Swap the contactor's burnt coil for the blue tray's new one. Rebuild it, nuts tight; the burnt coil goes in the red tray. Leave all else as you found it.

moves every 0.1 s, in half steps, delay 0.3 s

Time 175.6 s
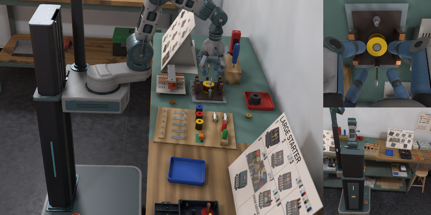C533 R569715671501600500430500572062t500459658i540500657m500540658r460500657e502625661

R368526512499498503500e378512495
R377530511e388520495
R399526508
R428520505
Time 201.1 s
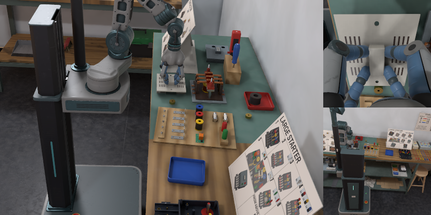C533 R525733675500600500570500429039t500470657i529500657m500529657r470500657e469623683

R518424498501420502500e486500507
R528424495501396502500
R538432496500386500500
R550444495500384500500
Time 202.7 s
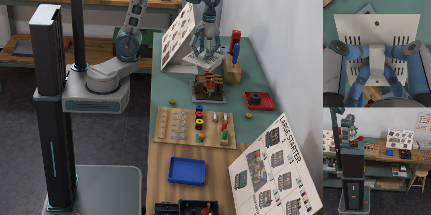C533 R562698672500600500471500596039t500470657i529500657m500529657r470500657e490625676

Ri479502490r523502489
Ri479502491r522502490
Ri479502491r522502490
Ri479502491r522502490
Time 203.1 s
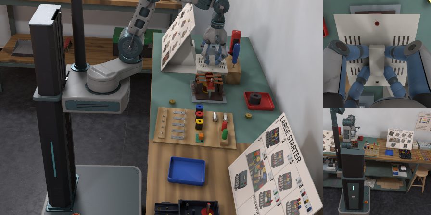C533 R570704671499600500432499573039t500470657i529500657m500529657r470500657e499627674

R500502500i479502490r522502490
R502512499i479502490r522502490
R503522501i479502490r522502490
R500528500i479502490r522502490
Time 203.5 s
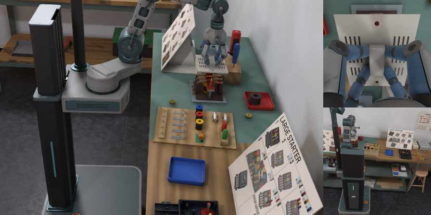C533 R570704671500600501430500571039t500470657i529500657m500529657r470500657e498626674

R500530500i479502490r522502490
R499524498i479502490r522502490
R500518500i479502490r522502490
R500514500i479502490r522502490
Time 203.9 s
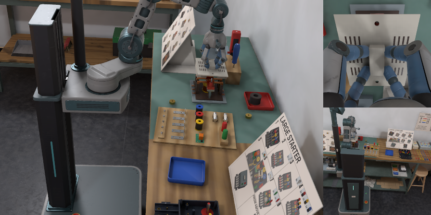C533 R570710671500600501430500572039t500470657i528500657m500529657r470500657e500627674

R500510500i479502490r522502490
R500506500i479502490r522502490
Rt500514494i479502490r522502490
R500498500i479503490r522503490
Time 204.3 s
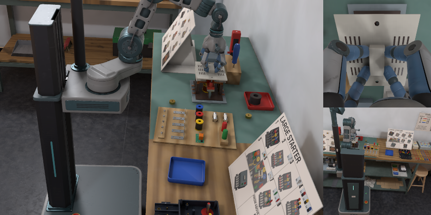C533 R570714671500600501430500572039t500470657i528500657m500529657r470500657e501627674

Ri479503490r522503490
Ri479503491r522503490
R500504500i479503491r522503490
R500514500i479503491r522503490
R500520500i479503490r522503490
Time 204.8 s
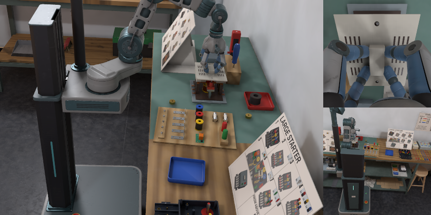C533 R570714671500600501430500572039t500470657i528500657m500529657r470500657e501628674

R500518500i479503490r522503490
R500512500i479503490r522503490
Ri479503490r522503490
Ri479503491r522503490
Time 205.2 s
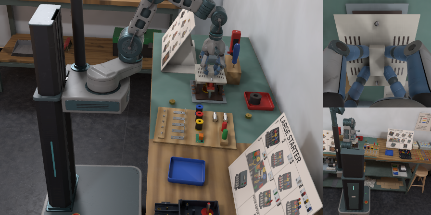C533 R570718671500600501430500572039t500470657i529500657m500529657r470500657e502628674

Ri479503491r522503490
Ri479503491r522503490
Rt500510496i484503493m500483493r517503493
Rt500503499i495501498m500494498r506501498
Rt500499500i501500500m500501500r499500500
Rt500497500i503500500m500503500r497500500
Ri503500500m500503500r497500500
Rt500498500
R500498500
R500486500
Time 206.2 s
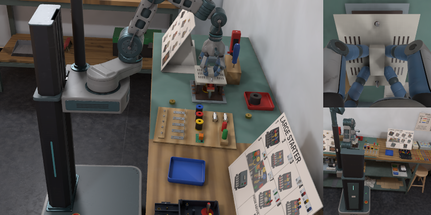C533 R570719671500600500430500572045t500468657i531500657m500531657r468500658e502628674

R498468497
R482452488498502501500t500501500
R463444477498504501500i501500500m500502500r499500500
R433462458500508500500t500499500i502500500
R409486440500512500500t500498501
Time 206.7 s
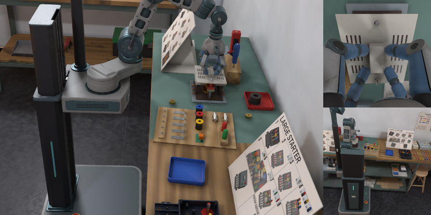C533 R570716671500600500430500572047t500466657i533500657m500533657r466500658e501628674

R397508432501514502500e419488509
R397520432499514503500
R399532436499512503500
R404542437498512501500
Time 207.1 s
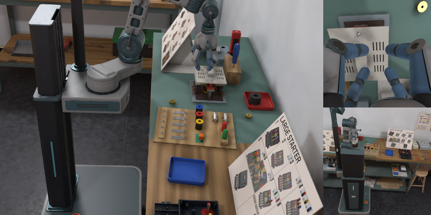C533 R557708663501600500434500575049t500466657i534500657m500534658r466500658e488624673

R417562445498512501500
R434576460498510501500
R460576476499508503500
R482566488499506503500
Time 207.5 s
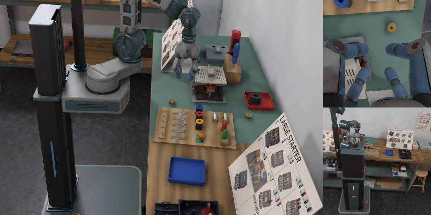C533 R536714649501600501442500581051t500465658i535500657m500535658r465500658e474623676

R495554496e531502489
R497540499
R497522502
R502506499499500498500
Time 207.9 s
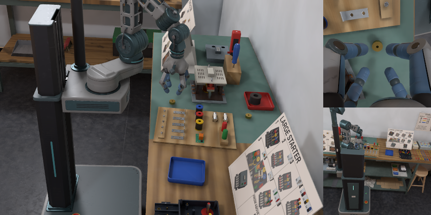C533 R526729643500600501447499585051t500465658i535500657m500535658r465500658e477623674

hold
hold
hold
R500504500500524500500
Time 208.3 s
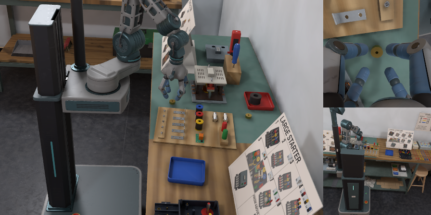C533 R526735643500600500447499585051t500465658i535500657m500535658r465500658e480623673

R500506500500550500500
R499510498500574500500
R499510498498588501500
R499510498498598501500
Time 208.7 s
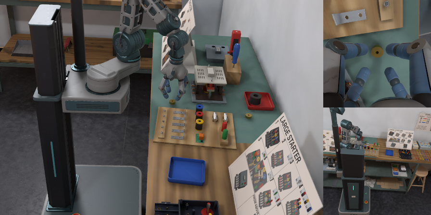C533 R526735643500600500452500588051t500465658i535500657m500535658r465500658e480623673

R502510499500600500500
R501512497500602500500
R501512497500598500500
R500518500500574500500
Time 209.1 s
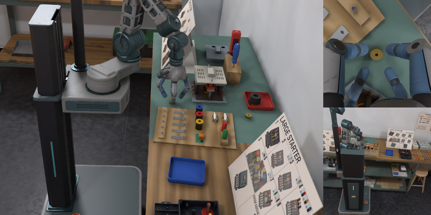C533 R526737643500600500511500599051t500465658i535500657m500535658r465500658e481624673

R500522500500544500500e513508494
R500522500500520500500
R498516501
hold
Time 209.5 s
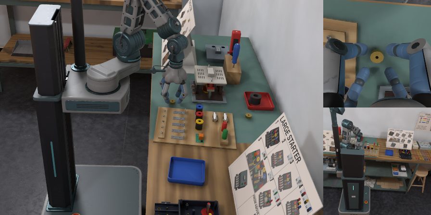C533 R526740643500600500570500571051t500465658i535500657m500535658r465500658e483624671

R501504497500500500500
R500500500
R500500500
hold
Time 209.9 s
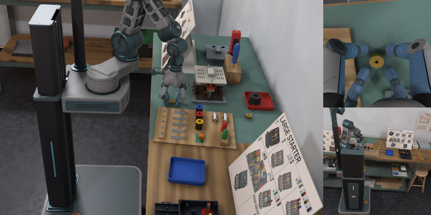C533 R526744643500600500576500565051t500465658i535500657m500535658r465500658e486625670

Rt500505500i496500500m500495500r505500500
hold
Rt500506500i496500500m500495500r505500500
Rt500505500i496500500m500495500r505500500
Rt500505500i496500500m500495500r505500500
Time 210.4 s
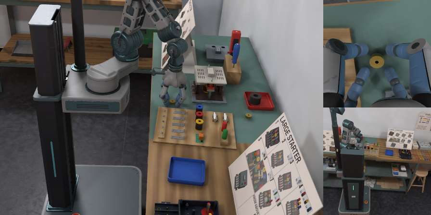C533 R526744643500600500576500565049t500466658i534500657m500534658r466500658e486625670

Rt500506500i496500500m500495500r505500500
Rt500506500i496500500m500495500r505500500
Rt500506500i496500500m500495500r505500500
Rt500506500i496500501m500495500r505500500
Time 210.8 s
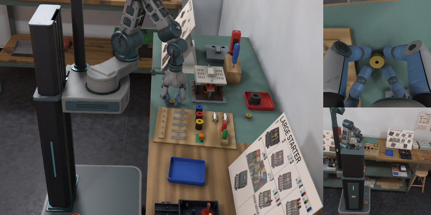C533 R526744643500600500576500565035t500473658i529500657m500527658r473500658e486625670

Rt500501500i496500501m500495500r505500500
Ri495500500m500500499r501500499
Ri494500500m500500499r500500499
Rt500503499i498500499m500496499r504500499
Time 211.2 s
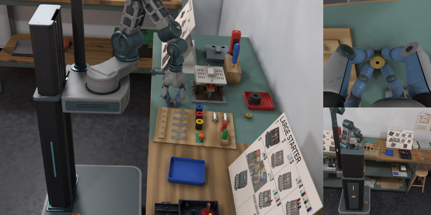C533 R526744643500600500576500565024t500480658i524500657m500523658r478500658e486625670

Rt500507497i493500496m500489496r510500496
Rt500509496i489500494m500486494r514500494
hold
R500494500m500487494r513500494
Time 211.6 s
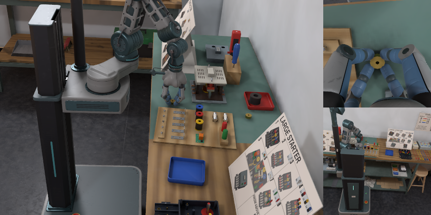C533 R526744643500600500576500565023t500480658i521500658m500522658r478500658e486625670

R500484500t500508496
R500470500i489500495m500486494r513500494
R500454500r514500494
R500442500i488500495
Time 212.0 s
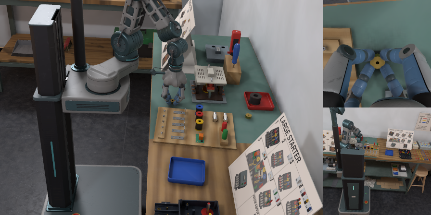C533 R526743643500600500576500565021t500481657i520500657m500521658r480500658e485625670

R500438500t500510496i487500494m499484493r515500493
R504436502500492500500i485500493m499483492r517500492
R507432507500480500500m499483492
R526430524501458502500m499483492
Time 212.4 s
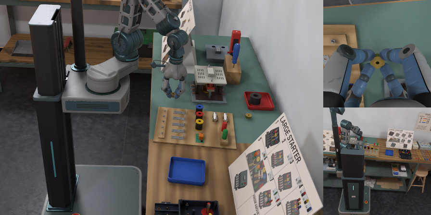C533 R526733643500600500576500565021t500481657i520500657m500521658r480500658e479624674

R550432549501432502500m499483492
R570442571501408502500
R581454585500394500500
R586464589502386499500
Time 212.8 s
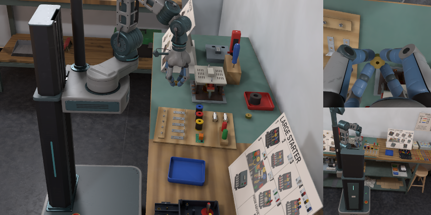C533 R530718646500600500560500580021t500481658i520500657m500521658r480500658e473623678

R586470589503384501500e555506504
R586474589503386501500
R589476592502386499500
R586490584502398499500
